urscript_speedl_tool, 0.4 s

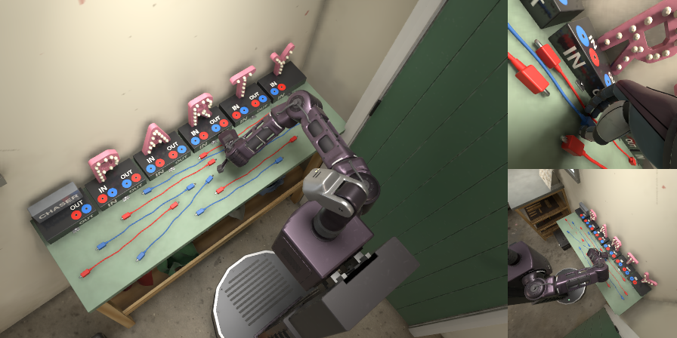R 68 1420 742, 25 94 25, -56 -7 83, 20, tips 13 23 104, 20 56 105, 5 56 105, -8 34 56, -18 33 50. Base. Camera 2285, 10 90 42, 99 -11 0

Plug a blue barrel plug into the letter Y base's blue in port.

speedl(in_tool([-0.001, 0.000, 0.001, 0.00, 0.00, 0.00]), a=5)
rq_move(220)
set_thumb([0.001, 0.014, 0.001])
set_index([-0.002, -0.012, 0.000])
set_middle([0.000, -0.010, 0.000])
set_ring([0.000, 0.000, 0.000])
set_little([0.000, 0.000, 0.000])
set_base([0.000, 0.000, 0.000])
